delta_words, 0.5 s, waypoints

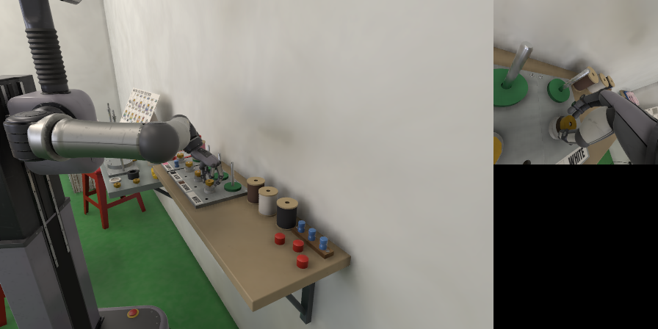R -115 413 874, 0 100 -1, 92 0 -39, 28, tips 12 15 105, 20 54 105, 6 56 105, -8 36 47. Base. Camera 462, 0 38 93, 100 1 0

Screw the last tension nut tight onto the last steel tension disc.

R right 27 down 1 near 5 tipright 1 close 2t502503498i500507500m500506500r500498507 B500500500
